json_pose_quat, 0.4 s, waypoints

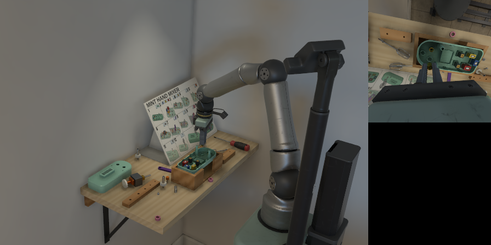R 488 -179 132, 0 0 -100, -25 97 0, 12. Base. Camera -376 1331 1080, 48 -75 -44, -83 -55 4
{"arm": {"position": [0.488, -0.179, 0.132], "rotation": [0.002, 0.127, -0.992, 0.000], "gripper": 0.012}, "base": [0.000, 0.000, 0.000]}

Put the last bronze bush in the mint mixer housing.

{"arm": {"position": [0.488, -0.179, 0.115], "rotation": [-0.002, 0.127, -0.992, -0.001], "gripper": 0.000}}
